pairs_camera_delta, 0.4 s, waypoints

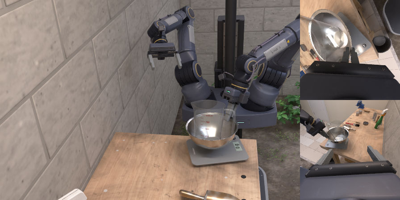R 71 -147 1493, 18 80 -57, -97 7 -22, 110. L 312 72 1372, -27 94 21, 74 7 67, 6. Camera 866, -9 -88 -48

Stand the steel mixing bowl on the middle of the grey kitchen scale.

R: position x=+0 y=+0 z=+0 | L: position x=-1 y=+7 z=+4 rotation rx=-0.4 ry=-0.2 rz=+0.5 grip=-6
